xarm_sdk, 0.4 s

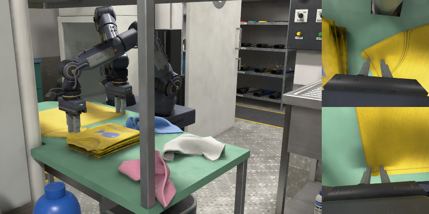R 290 135 874, 0 0 -100, 3 -100 0, 24. L 578 218 874, 0 0 -100, 3 -100 0, 30. Base. Camera 1189 1248 1267, -70 -67 -26, -69 72 0
right.set_servo_cartesian([289.9, 134.6, 874.3, 179.8, -0.1, 1.8])
right.set_gripper_position(188)
left.set_servo_cartesian([578.5, 217.8, 874.4, -179.9, 0.0, 1.5])
left.set_gripper_position(232)
base.move(0.0, 0.0, 0.0)

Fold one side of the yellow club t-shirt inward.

right.set_servo_cartesian([289.9, 130.8, 871.6, 179.8, 0.0, 1.8])
right.set_gripper_position(143)
left.set_servo_cartesian([577.6, 213.9, 871.5, -179.9, 0.0, 1.5])
left.set_gripper_position(128)
